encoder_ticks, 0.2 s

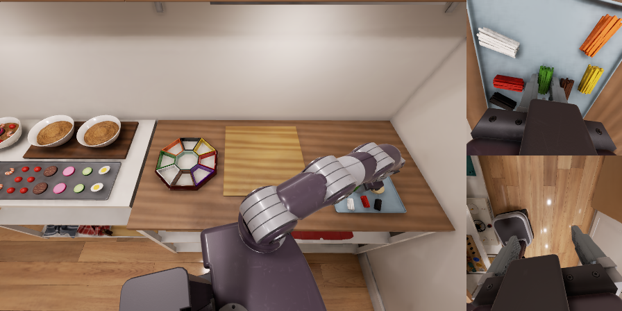R joints 39 27 11 98 0 44 -39, 381 -446 252, 0 0 -100, 0 -100 0, 94. L joints 14 79 11 40 0 49 153, 588 322 23, 1 0 -100, 22 98 0, 24. Torso joints 761. Base. Head 78 56. Camera -42 69 845, 11 55 -83, 98 -21 0
2490,2355,2176,3165,2048,2544,1606,94,2210,2949,2176,2508,2050,2603,3791,24,761,0,0,2048,2936,2685

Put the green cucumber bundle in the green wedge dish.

2489,2355,2176,3165,2048,2545,1607,94,2211,2944,2181,2513,2053,2593,3788,21,761,0,0,2048,2934,2685
